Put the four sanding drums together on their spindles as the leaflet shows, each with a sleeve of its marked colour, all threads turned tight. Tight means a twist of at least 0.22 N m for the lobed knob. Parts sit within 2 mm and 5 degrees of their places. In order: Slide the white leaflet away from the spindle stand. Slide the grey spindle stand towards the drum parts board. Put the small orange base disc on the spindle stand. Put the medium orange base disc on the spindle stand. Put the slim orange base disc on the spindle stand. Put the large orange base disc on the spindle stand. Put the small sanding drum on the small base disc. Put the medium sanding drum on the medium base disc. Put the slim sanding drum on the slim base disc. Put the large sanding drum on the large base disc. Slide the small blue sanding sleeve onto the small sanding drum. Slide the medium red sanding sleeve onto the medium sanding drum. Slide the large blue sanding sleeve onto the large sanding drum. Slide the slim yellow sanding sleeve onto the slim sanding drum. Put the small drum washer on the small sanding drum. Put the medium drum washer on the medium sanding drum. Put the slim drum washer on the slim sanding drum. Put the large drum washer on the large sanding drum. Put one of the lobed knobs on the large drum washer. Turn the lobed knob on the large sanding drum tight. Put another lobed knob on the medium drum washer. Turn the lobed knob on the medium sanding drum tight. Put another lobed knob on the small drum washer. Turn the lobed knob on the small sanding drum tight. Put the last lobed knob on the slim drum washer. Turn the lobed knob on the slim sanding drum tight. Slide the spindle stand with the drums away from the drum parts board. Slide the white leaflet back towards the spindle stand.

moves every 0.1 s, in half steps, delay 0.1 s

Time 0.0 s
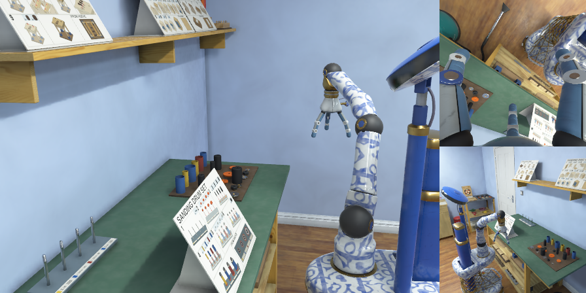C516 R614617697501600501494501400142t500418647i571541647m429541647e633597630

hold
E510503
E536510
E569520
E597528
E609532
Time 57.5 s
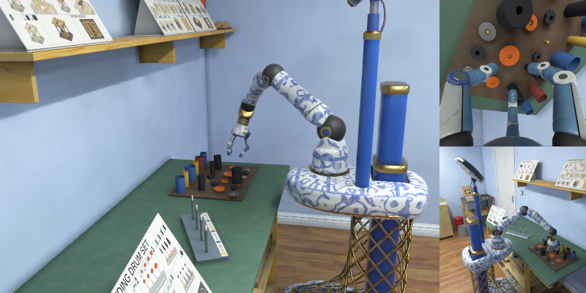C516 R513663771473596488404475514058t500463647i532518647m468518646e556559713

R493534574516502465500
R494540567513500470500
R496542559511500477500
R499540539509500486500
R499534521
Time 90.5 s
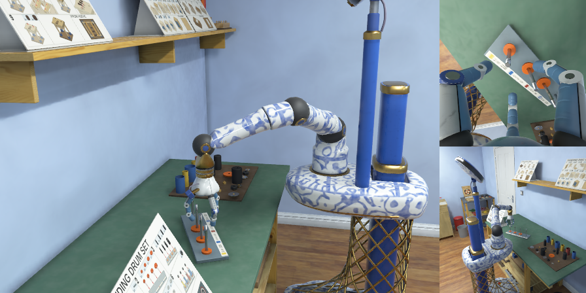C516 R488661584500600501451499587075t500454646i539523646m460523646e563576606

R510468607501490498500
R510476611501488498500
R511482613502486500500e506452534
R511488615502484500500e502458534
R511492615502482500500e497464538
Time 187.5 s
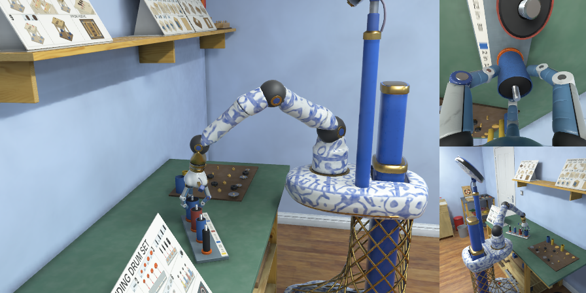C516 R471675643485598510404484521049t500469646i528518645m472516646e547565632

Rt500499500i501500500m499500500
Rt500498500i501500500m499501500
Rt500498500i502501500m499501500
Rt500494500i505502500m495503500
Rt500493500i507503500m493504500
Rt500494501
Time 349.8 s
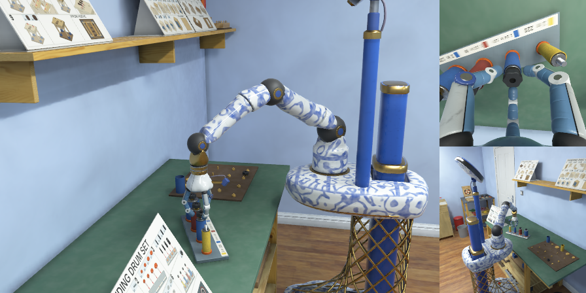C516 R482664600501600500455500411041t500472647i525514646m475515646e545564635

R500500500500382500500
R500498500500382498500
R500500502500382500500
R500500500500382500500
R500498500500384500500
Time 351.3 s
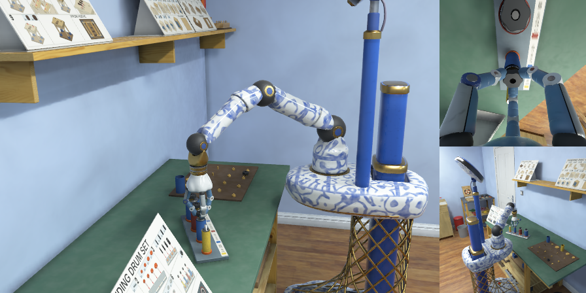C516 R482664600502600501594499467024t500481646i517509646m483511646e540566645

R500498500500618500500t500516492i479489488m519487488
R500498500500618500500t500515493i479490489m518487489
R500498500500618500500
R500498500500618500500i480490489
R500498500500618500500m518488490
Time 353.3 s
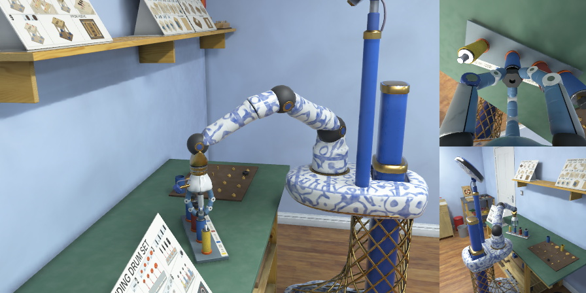C516 R482664600500600500498500600023t500480646i517509646m482509646e553568619

R502498500502568500500
R500498500500536500500
Rt500516492i480490489m518488489
hold
R502498500500500500500
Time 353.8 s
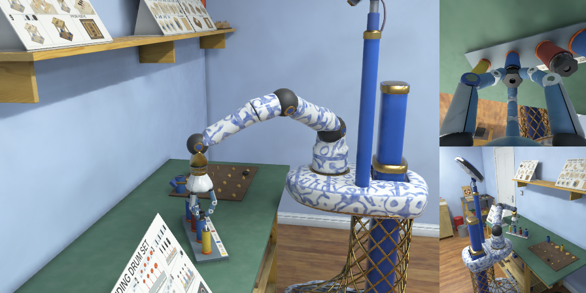C516 R482664600501600501549499587023t500480646i517509646m482509646e555570617

hold
Rt500512494i485492492m514490492
Rt500504499i495497498m505497498
Rt500499500i500501500m499500500
R500498500500498500500t500499500i501501500m499501500
Rt500498500i501501500m498501500
Ri501501500
R500500502500496500500t500495500i505503500m496502500
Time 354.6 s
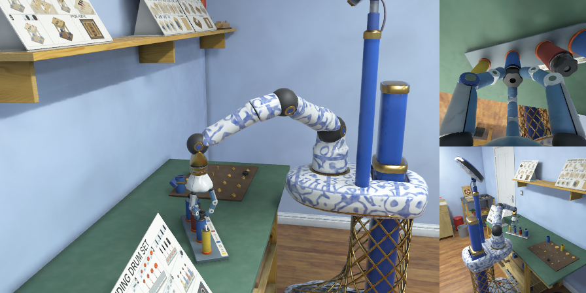C516 R482664600501600501548499588029t500478646i519511647m480511646e555570617

R500500502500476500500t500495500i505503500m496503500e502500500
R500500500500452500500t500496500
R502500500500420500500t500498500m498502500
R500498500500396500500i501501500
R499498502500386500500
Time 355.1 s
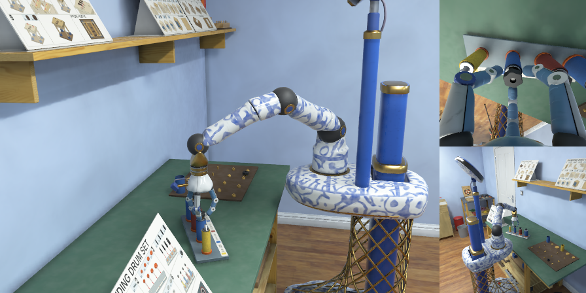C516 R482664600501600501505499600040t500472646i524514647m476514646e554569618

R500498500500382500500
R500498500500382500500
R500498500500382500500
R500500502500382500500
R500500500500382498500
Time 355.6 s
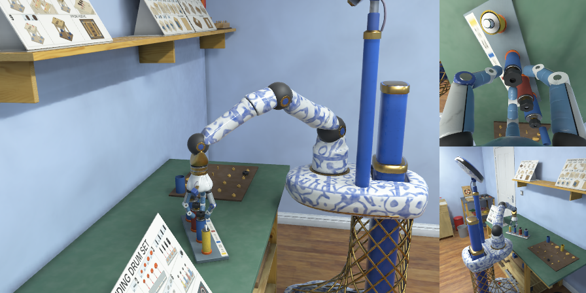C516 R482664600500600501414500551040t500472646i525514647m476514646e551565624

R500500500500384498500e488498519
R500500500500382500500
R502500500500382500500
R500498502500382500500
R500498500500382498500
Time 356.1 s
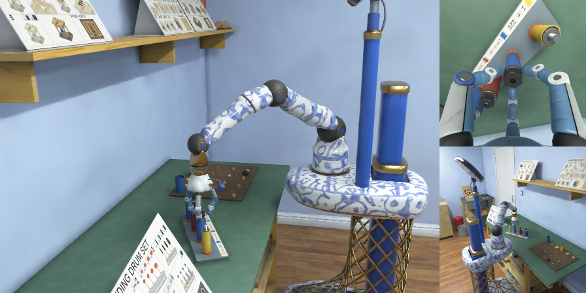C516 R482664600501600501415501447040t500472646i525514647m476514646e548564631

R500500500500382498500
R500500500500384500500
R500500500500384500500
R500498500500382500500
R500500500500382500500
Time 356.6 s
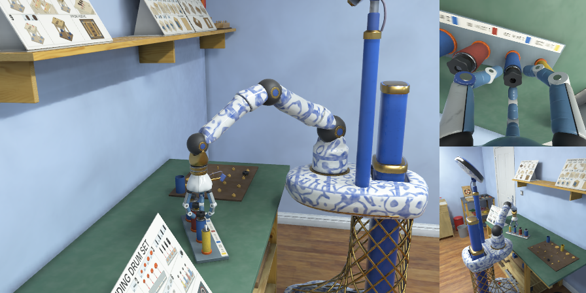C516 R482664600501600501507500400040t500472646i525514647m476514646e544564638

R500500500500382500500
R500500500500382500500
R500498502500382500500
R500498502500388500500t500502500i498498500m502499500
R500500500500408500500t500504500i496497500m504498500
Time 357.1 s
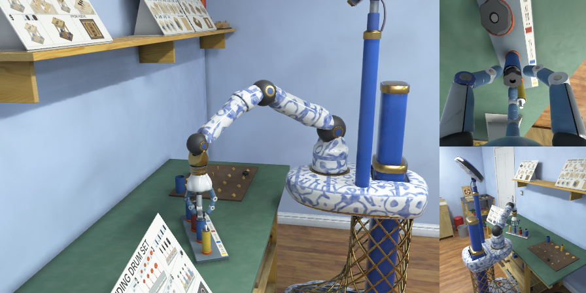C516 R482664600501600501592499461040t500472646i525514647m476514646e540566644

R500500498500432500500t500504500i496497500
R500500500500464500500t500504500i495498500m504497500
R500500500498492500500t500504500i495498500m504497500
R500500500498522500500t500504500i496498500e506494490
R500498500500550500500t500502499i496498498m503498499
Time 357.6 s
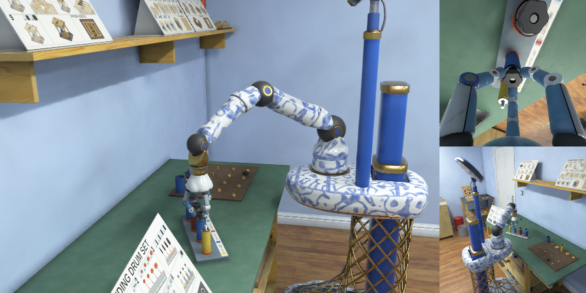C516 R482664600501600501600499500028t500478646i519511647m481511646e538567647

R502498500500582500500t500510496i486492493m513492493
R500500500500606500500t500517491i478488486m521487487
R500498500500616500500t500518491i476488485m522486486
R500498500500618500500
R500498500500618500500m522486486
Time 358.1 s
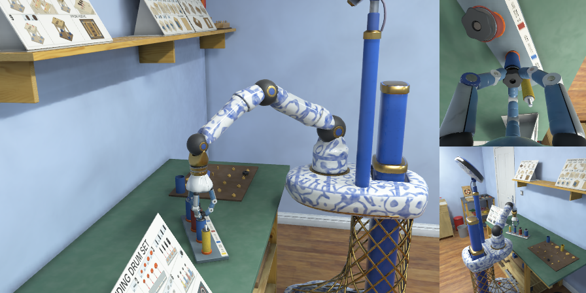C516 R482665600501600500564500423023t500480645i517509646m483511646e541565642

R500498500500618500500t500518491i476488485
R500498500500618500500
R500498500500618500500
R500498500500618500500
R500498500500618500500
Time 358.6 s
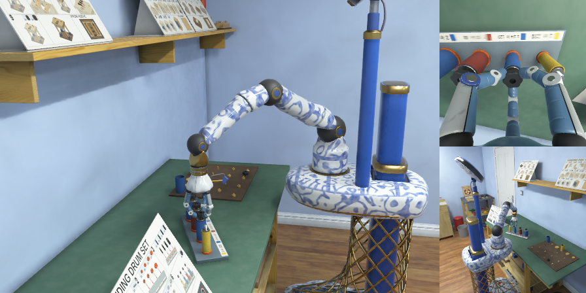C516 R482665600501600500472501404023t500480646i517509646m483510646e544564636

R500498502500618500500
R500498502500618500500
R500498502500618500500
R500498502500618500500e517504469
R500498502500618500500
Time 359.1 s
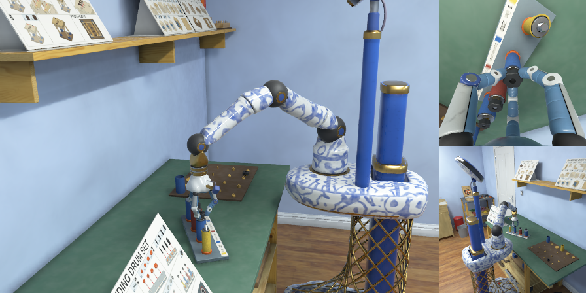C516 R482665600501600500400501492023t500480645i517509646m483510645e548564630

R500498502500618500500
R500498502500618500500
R500498502500618500500t500517491i476489485
R502498501500618500500
R502498501502618500500
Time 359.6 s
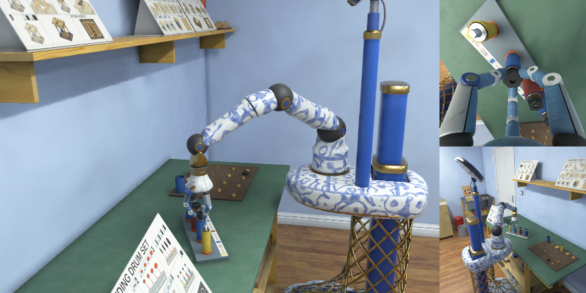C516 R482665600501600500446500584023t500480645i517509646m483510645e551566623

R502498501502618500500
R502498501500614502500
R502498501500594502500t500518491i475489485m522485486
R502498501500568500500
R502498501500536500500
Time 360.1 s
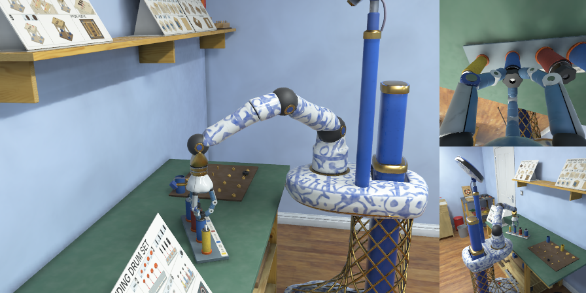C516 R482665600500600501534499594023t500480645i517509646m483510645e555569617

R502498500500512500500
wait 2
Rt500509496i487494494m512493494
Rt500499500i500499500m501500500
Ri501500500m499500500
R502498500500498500500t500499500i501501500m499501500
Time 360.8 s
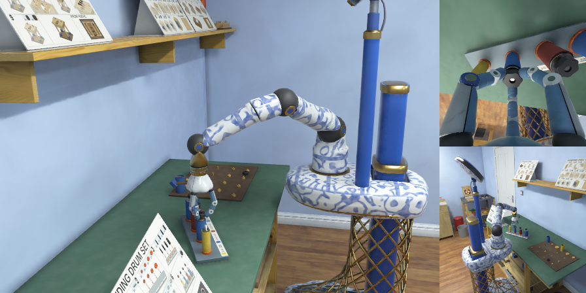C516 R482665600500600501549499587026t500479646i518510646m482510646e555570616

Rt500499500i501501500m498501500
R500500502500494500500t500498500m498501500e503504495
R500500502500476500500t500495500i505503499m496502500
R500500500500452500500t500495500m496503500
R500498500500422500500i504503500
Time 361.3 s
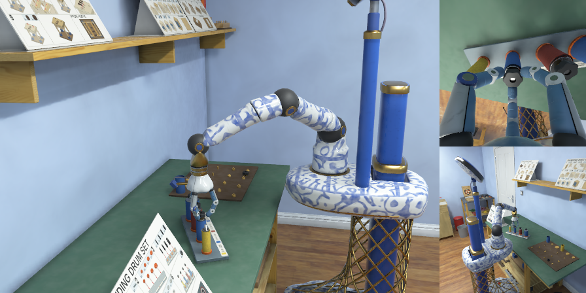C516 R482665600500600501537499593034t500475646i522512646m478512646e555570616

R500498500500396500500
R500498502500384500500
R500500502500382500500t500499501
R500500500500382500500
R500498500500382500500
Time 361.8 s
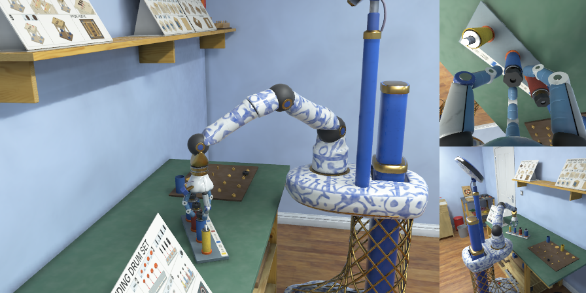C516 R482665600500600501444500583040t500472647i524514646m476514646e552567622

R500498500500382500500
R500498500500382500500
R500500500500384500500
R500500500500384500500e488498519
R500500500500382500500
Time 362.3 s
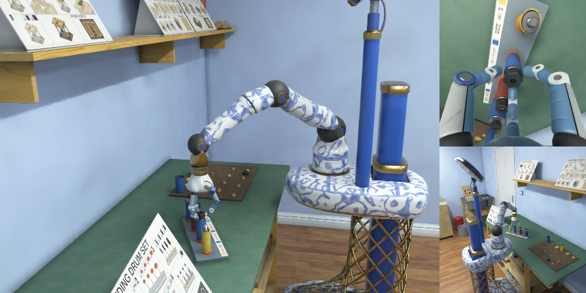C516 R482665600500600500401500488040t500471647i524514646m476514646e549564629

R500498500500382500500
R499498502500382500500
R500500500500382500500
R500500500502382500500
R500500500502382500500
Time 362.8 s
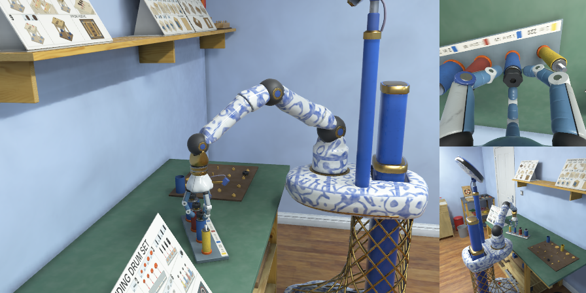C516 R482665600501600500465500406040t500471647i524514646m476514646e545564635

R500500500500382500500
R500500500500382500500
R500500502500384500500
R500498502500384500500
R500498500500382500500
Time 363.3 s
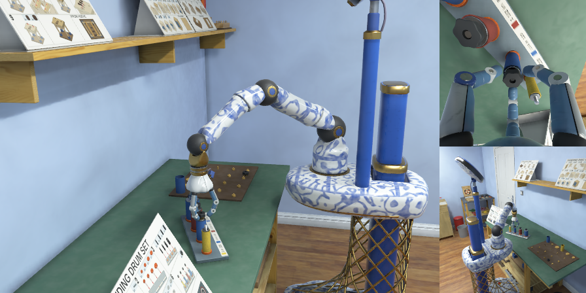C516 R482665600501600501558500419040t500471647i524514646m476514646e541565642

R500500500500386500500t500504500i499499501m501499501e489506515
R500500500500406500500t500506500i497498501m503498501
R502500500500432500500t500506499i496497500m504498500
R500500500500464500500t500506500i495497500m505497500
R500500500500492500500i495497500m505497500
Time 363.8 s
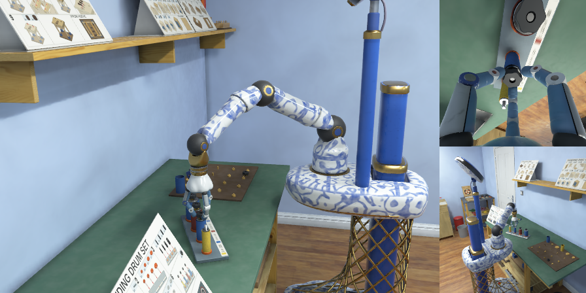C516 R482665600501600501600499500032t500477647i521512647m479512647e539567646

R500498500500524500500t500502499i497498499m503498499
R502498500500550500500t500507496i491495495m509495495
R500500502500582500500t500511494i487493492m513492492
R500500502500606500500t500512495i486493493m513492493
R500498500500616500500t500516492i481490489m519488489
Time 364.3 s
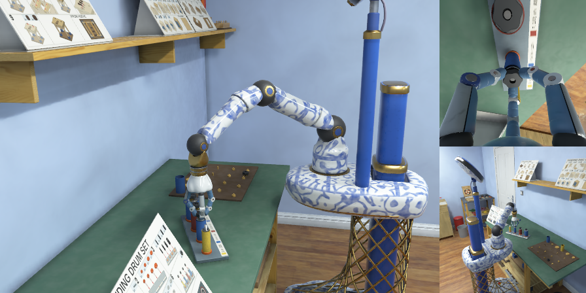C516 R482665600501600501590499457024t500480646i517510646m483511646e539566645

R502498500500618500500t500520490i476487485m523485485
R502498500500618500500
R500498500500618500500
R500498500500618500500
R500498500500618500500t500519490i477487485
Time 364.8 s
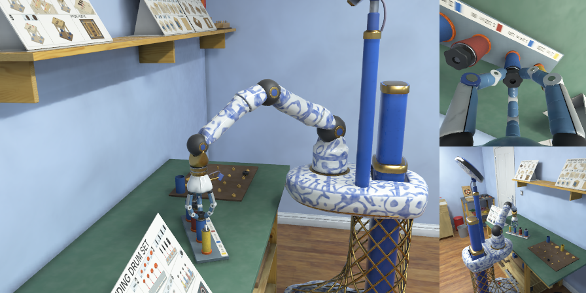C516 R482665600501600500504500400023t500481646i517510645m483510645e543565639

R500498500500618500500
R500498500500618500500
R500498502500618500500
R500498502500618500500e518500471
R500498502500618500500
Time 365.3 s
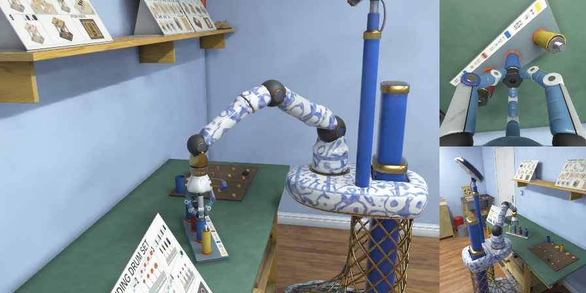C516 R482665600501600500413501450023t500481645i517510645m483510645e546564632

R502498500500618500500
R502498501500618500500
R500498502500618500500
R500498502500618500500
R500498502500618500500
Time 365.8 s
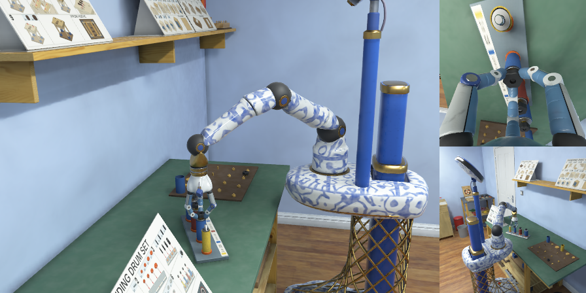C516 R482665600501600500416501554023t500481645i517509645m483510645e550566625

R502498501500618500500
R502498501502618500500
R502498501502618500500m522484485e518514471
R502498501500614502500
R502496501500594502500
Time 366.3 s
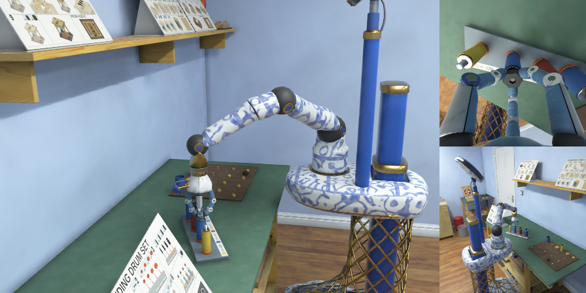C516 R482665600501600501509499600023t500480646i517509645m483510645e553569619

R502496501500568500500
R502498500500536500500
hold
hold
Rt500515493i482490490m517488490
